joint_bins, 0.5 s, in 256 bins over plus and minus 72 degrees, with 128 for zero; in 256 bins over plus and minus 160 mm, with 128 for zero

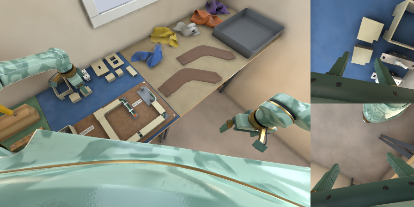R joints 58 71 -94 129 -146 83 -140, 277 -299 114, -1 0 -100, 0 100 0, 110. L joints 51 58 -76 75 95 -75 -1, 431 446 47, 0 1 -100, 63 77 1, 60. Torso joints 468. Base. Camera 92 9 645, 45 6 -89, 14 -99 0

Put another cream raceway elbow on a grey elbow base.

128 128 128 128 128 128 128 255 126 125 128 123 126 132 125 138 128 128 128 128
